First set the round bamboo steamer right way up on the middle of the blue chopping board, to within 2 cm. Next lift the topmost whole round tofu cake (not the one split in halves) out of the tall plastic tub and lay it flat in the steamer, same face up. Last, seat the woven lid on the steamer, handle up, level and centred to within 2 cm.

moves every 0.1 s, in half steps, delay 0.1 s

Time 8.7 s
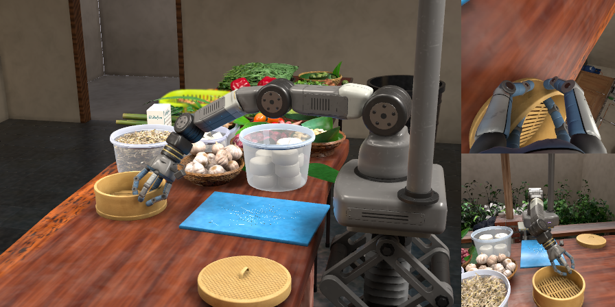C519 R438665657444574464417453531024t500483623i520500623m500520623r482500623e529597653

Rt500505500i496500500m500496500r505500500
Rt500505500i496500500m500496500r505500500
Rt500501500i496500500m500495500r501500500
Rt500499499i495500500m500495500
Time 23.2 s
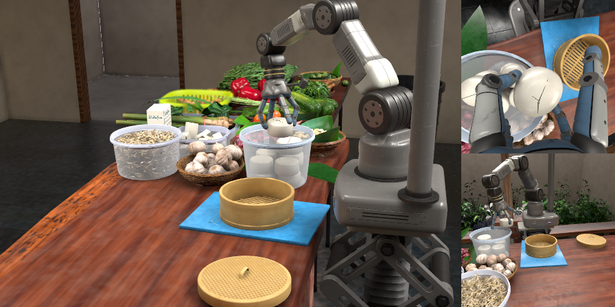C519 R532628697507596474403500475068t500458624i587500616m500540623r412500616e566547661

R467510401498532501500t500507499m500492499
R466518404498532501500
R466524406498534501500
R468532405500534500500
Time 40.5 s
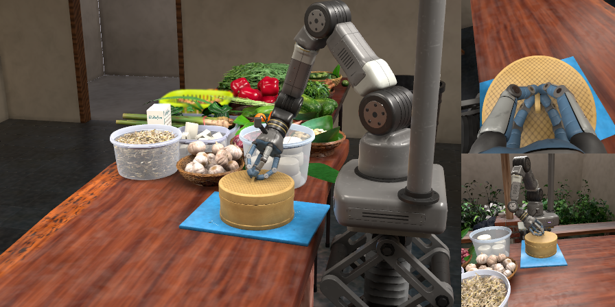C519 R513647651456567440474554580007t500491622i509500623m500512621r485500621e560550661

Rt500491501m500515502r485500502
Rm500515502r485500502
Ri503500500m500515503r486500503
R500504500t500499500m500515503r486500503
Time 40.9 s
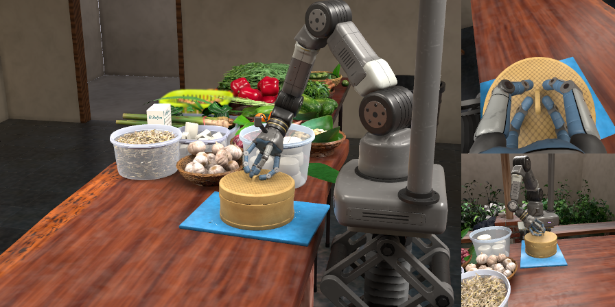C519 R513647651455567440474554580025t500480623i519500623m500519621r479500620e561549661

R500504500m500515503r486500504
R500500500t500494500i506500500m500521503r479500503
R499490498t500494500m500522503r478500503
R502478499m500522503r479500503
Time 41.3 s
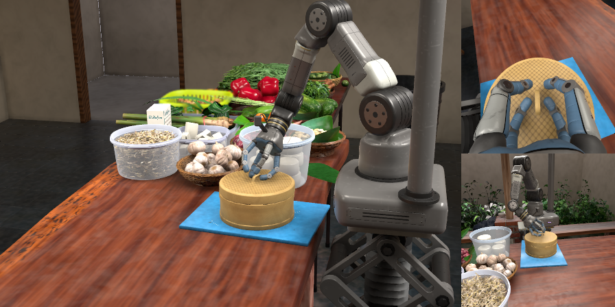C519 R513646651455567440474554580032t500478623i522500623m500524621r474500621e561549660

R507462508t500498500m500517502r484500502
R514448518t500494500i506500501m500510500r491500500
R523444530m500493499r507500499
R531448539i505500500m500488499r514500499
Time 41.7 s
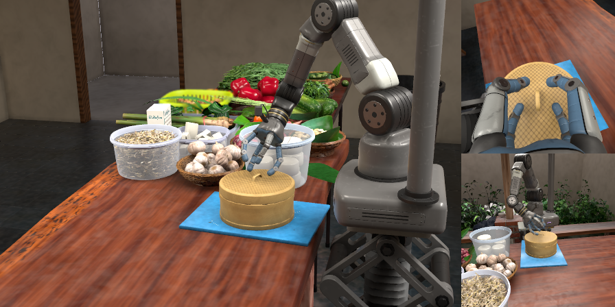C519 R514638653456567440474554580059t500472623i527500623m500545624r454500624e565545657

R528458536m500488499
R519470525500500500500
R510482515
R508488510r502500500
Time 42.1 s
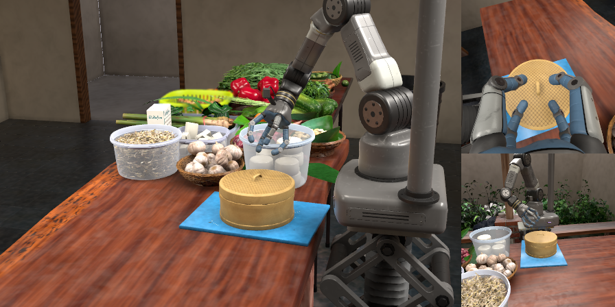C519 R519630660456567440474554580052t500468623i532500623m500533623r466500623e571542656

hold
hold
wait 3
R500500500
hold
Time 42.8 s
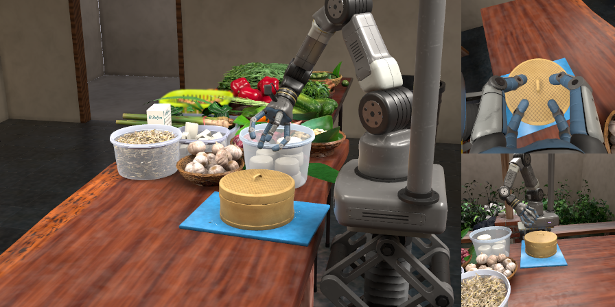C519 R520628661456567440474554580051t500468623i532500623m500532623r468500623e572541656

hold
hold
hold
hold
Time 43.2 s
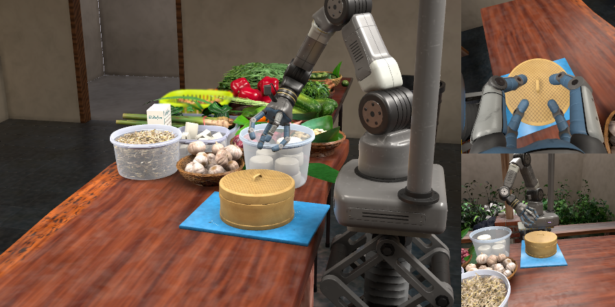C519 R520629661456567440474554580051t500468623i532500623m500532623r468500623e572541656

hold
hold
hold
hold
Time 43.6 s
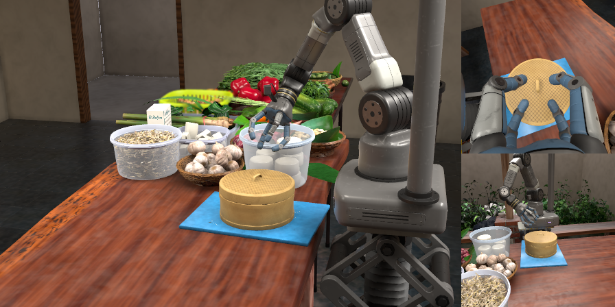C519 R520629661456567440474554580051t500468623i532500623m500532623r468500623e572541656

done
